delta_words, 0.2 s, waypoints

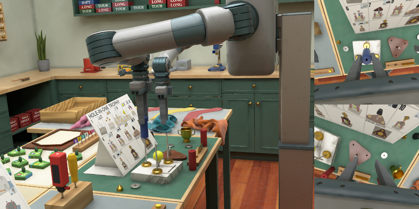R 6 474 1767, 0 100 0, 16 0 99, 56. L -80 408 1543, 0 100 0, 33 0 94, 31. Base. Camera 642, -1 22 98, 100 6 0

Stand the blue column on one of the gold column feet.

R right 0 L down 17 close 10 B500500500
